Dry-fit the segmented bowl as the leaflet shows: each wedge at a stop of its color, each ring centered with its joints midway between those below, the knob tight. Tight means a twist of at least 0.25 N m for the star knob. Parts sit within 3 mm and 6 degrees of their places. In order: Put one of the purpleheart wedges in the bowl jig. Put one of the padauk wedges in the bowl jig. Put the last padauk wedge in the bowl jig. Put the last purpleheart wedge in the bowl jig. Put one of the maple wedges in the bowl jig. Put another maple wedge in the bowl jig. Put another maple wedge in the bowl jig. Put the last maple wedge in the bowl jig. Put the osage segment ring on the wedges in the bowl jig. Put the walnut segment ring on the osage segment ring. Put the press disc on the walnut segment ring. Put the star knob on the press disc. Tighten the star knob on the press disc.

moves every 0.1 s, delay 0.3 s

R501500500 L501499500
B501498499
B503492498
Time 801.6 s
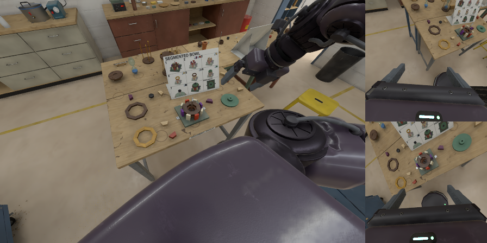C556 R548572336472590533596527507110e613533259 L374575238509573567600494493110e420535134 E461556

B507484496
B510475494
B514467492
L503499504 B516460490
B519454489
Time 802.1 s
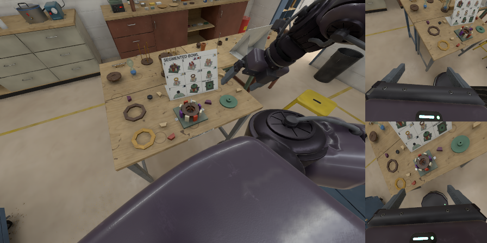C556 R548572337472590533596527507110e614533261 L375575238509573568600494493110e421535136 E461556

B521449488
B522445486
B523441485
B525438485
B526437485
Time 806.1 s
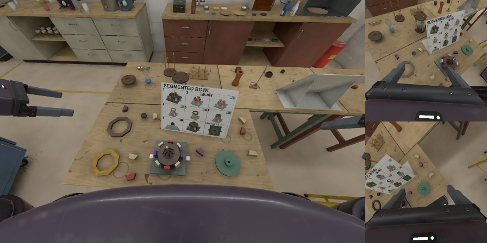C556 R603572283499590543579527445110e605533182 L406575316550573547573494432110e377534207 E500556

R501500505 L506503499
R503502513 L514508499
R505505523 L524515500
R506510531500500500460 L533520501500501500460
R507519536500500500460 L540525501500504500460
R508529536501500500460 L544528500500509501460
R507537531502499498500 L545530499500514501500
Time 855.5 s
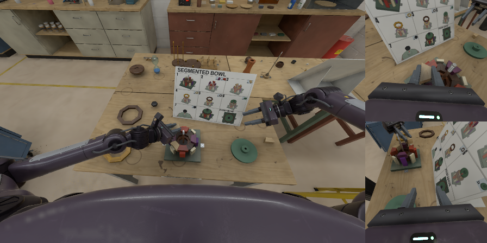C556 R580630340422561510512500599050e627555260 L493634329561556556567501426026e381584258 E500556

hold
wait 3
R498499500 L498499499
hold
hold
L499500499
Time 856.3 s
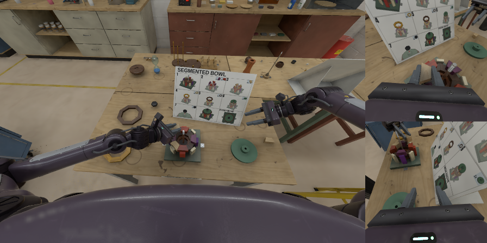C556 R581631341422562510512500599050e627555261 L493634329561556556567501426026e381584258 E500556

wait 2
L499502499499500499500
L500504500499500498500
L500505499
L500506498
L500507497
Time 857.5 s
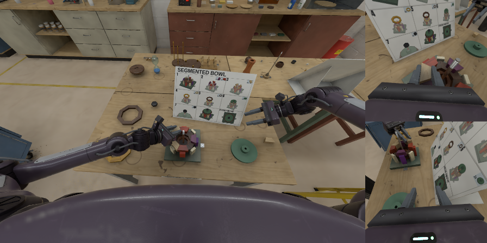C556 R581631341422562510512500599050e627555261 L494639329562556555567499426026e382586258 E500556

hold
L499501499500500500510
hold
hold
hold
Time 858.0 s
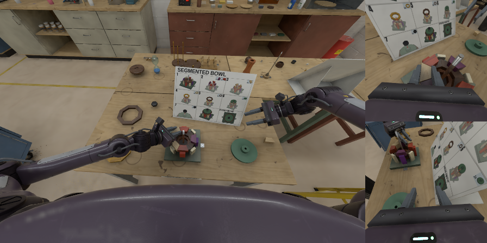C556 R581631341422562510512500599050e627555261 L494641329562556555567499426026e382587258 E500556

hold
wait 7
L499495499
L498490500
L497484501500498500500
L494480503500494500500
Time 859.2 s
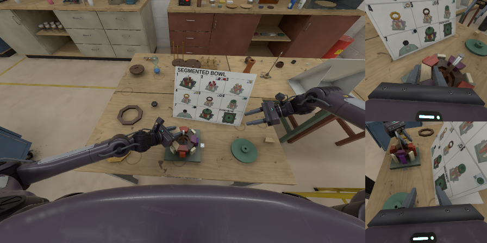C556 R581631341422562510512500599050e627555261 L494640329562556555567499426036e382587258 E500556

L488480508500488501500
L481483512499484501515
L477487513499482501500
L474490513499481501500
L473492511499481501500
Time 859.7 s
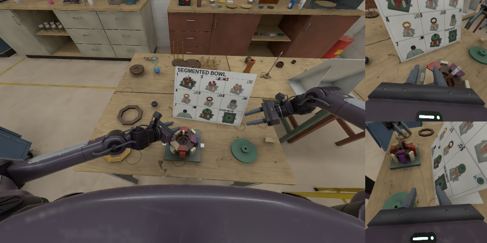C556 R581631341422562510512500599050e627555261 L489631333552557564578499438036e380584258 E500556

L472494511499481501500
L472496510499481500500
L472497508499481500500
L471498507498480501500
L471499507498481501500
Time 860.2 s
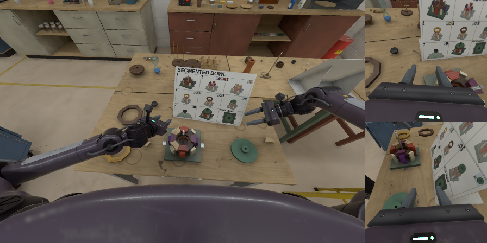C556 R581631341422562510512500599050e627555261 L474627339525559577595499469051e380583257 E500556

L470499506499481500500
L470500505499481500500
L470502504498481500500
L470502503498481500500
L470502502499481500500
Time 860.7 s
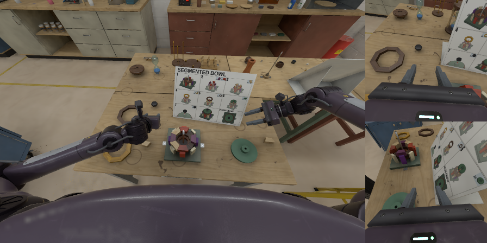C556 R581631341422562510512500599050e627555261 L458626343496562579600499505051e381586256 E500556

L470503502499481500500
L470504501499480500500
L471505500499481500500
L470504500499481500500
L471506498498481499500
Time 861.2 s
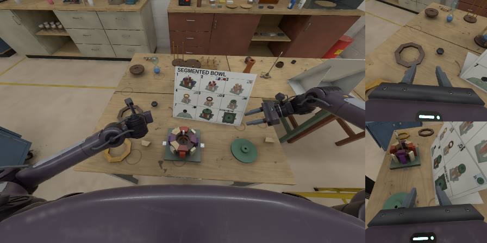C556 R581631341422562510512500599050e627555261 L442629345469564570591499541051e385593254 E500556

L471507498499481499500
L472508497499481499500
L473509497499481499500
L474511496499481499500
L475513496499481499500
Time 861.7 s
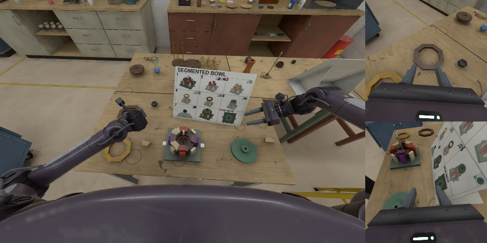C556 R581631341422562510512500599050e627555261 L426632344447566553571499571051e388597254 E500556

L477514496499481499500
L479515496499482499500
L482516496500484499500
L487515496500486499500
L491512497500489499500
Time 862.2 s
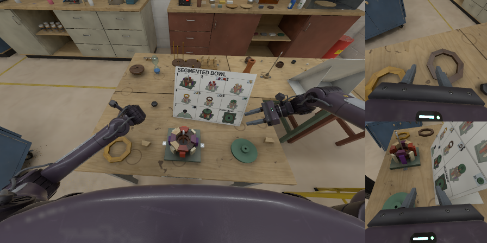C556 R581631341422562510512500599050e627555261 L414640343434568530541500591051e393601256 E500556

L494508498500492499500
L496505498500495500500
L497502499
hold
L499500499
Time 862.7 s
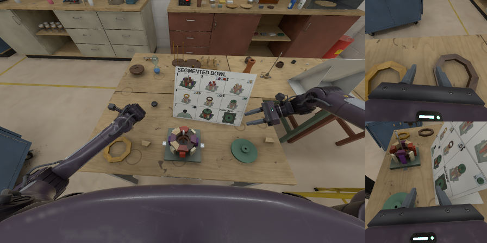C556 R581631340422562510512500599050e627555261 L409646341430569517523500597051e396603257 E500556

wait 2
B496493500
B488482500
L502498497500500500500 B481470501
B475460501
B471453500
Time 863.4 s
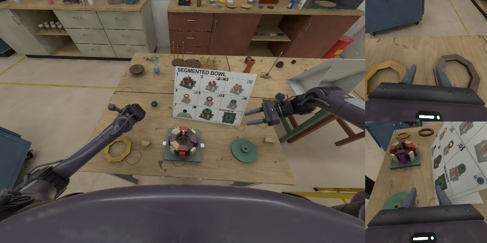C557 R582631340422562510512500599050e630555259 L409647341430570516523500597051e399603255 E500556

B469450500
B470452500
B473457500
B478466500
B485476501
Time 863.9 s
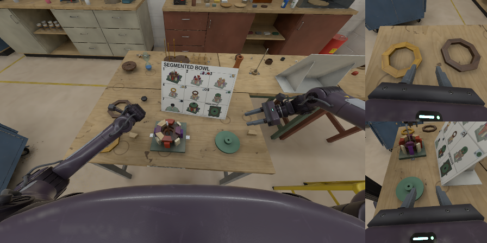C556 R581631340422561510512500599050e629555260 L409646341430569516523500597051e398604256 E500556

B493488500
hold
hold
hold
hold
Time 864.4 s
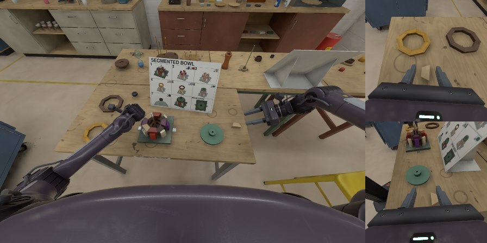C556 R580631341422561510512500599050e625555263 L408646342430569517523500597051e394604259 E500556

hold
hold
hold
hold
hold
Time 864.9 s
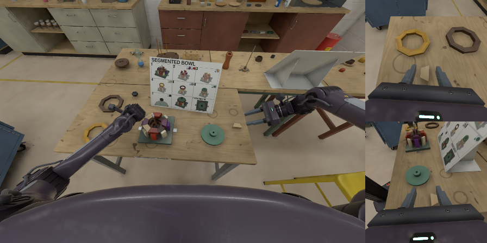C556 R581631340422562510512500599050e627555261 L409646341430569517523500597051e396604258 E500556

L498504499
L497509499
L496514500
L495518500
L496517500
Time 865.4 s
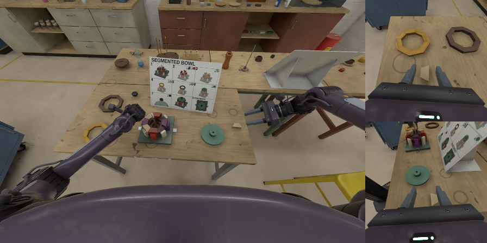C556 R581631341422562510512500599050e627555261 L408648342430569516523500597051e396604257 E500556

L498513499500500499460
L499508499500500499460
L499505499500500500460
L499502499500500500460
L499501499500500500466
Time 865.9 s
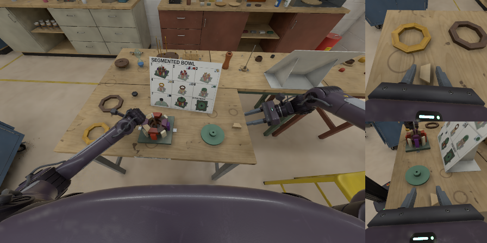C556 R581631341422562510512500599050e627555261 L407656342430570516523500597051e397605257 E500556

L499500499
hold
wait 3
R499504501 L500496498
R500510504 L501491497501502500500
R500519508 L504481498501507500500
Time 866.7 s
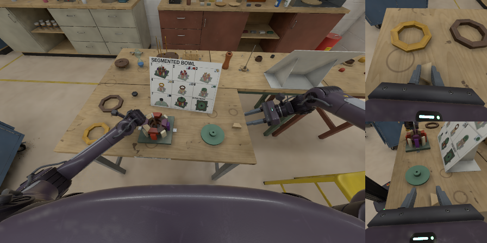C556 R581631341422562510512500599050e627555261 L407657342430570516523500597026e397605257 E500556

R500525512 L509472500500512500500
R499525513 L516468511500515500500
R499521512500500500500 L522468522500517500500
R500514507 L528469527500518500500
R500507501 L532472525500518500500
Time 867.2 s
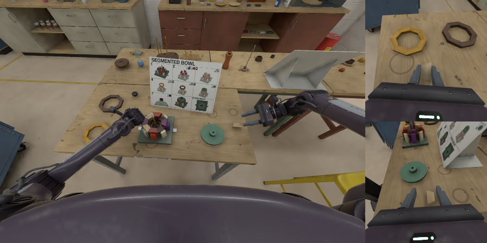C556 R582642346422561509512500599050e623559270 L412646343434570528538500592026e394603255 E500556

L536474521501518500500
R499499498 L540476518501517500500
R499499499 L543479514500515500500
L545482510500511500500
L547486505500506500500
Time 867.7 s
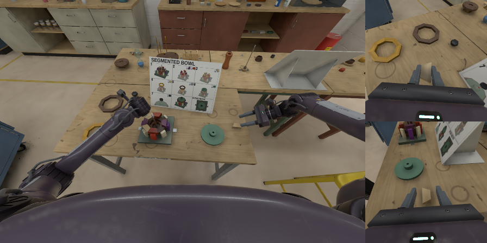C556 R582646348422561509512500599050e621561273 L430631357446569548567500575026e399604263 E500556

L548491499
L546498493
L541504490e520497519
L533510488
L524515487500500499500
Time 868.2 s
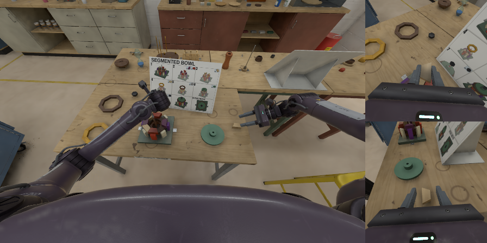C556 R581646348422561509512500599050e621561272 L456625359451569553574500567026e412605275 E500556

L516516487
L510514490
L505510494
L501505497
L499502499
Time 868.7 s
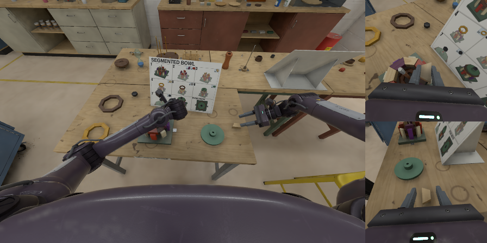C556 R581646348422561509512500599050e621561273 L469632353452569554574500567026e417604279 E500556

hold
hold
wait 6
R497503499 L499502498
R495508499 L499504498
R494514498 L499506499
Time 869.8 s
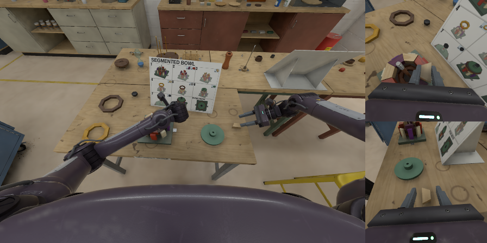C556 R581646348422561509512500599050e621561273 L469634353452570553574500567026e417605279 E500556

R494517498 L499507499
R495516499501500500500 L498507498
R497512499501500500460 L497506497
R498508498500500500460 L497506497
R499504499500500500460 L498506499
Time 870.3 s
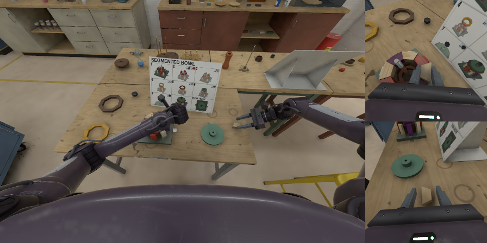C556 R579654348422561509512500599050e619565274 L469637352452569553574500567026e417605279 E500556

R499502499 L499506500
L500504500
R499499499500500500460 L500502499
L500501499500501500510
hold
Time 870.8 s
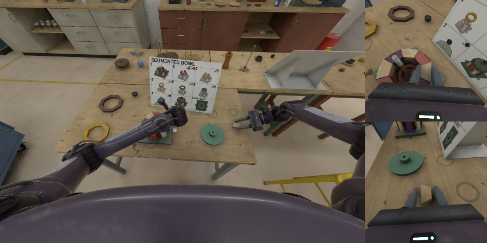C556 R579657348421561509512500599027e618567275 L469641352452570553574500567026e416605279 E500556

hold
L499500499
hold
hold
hold
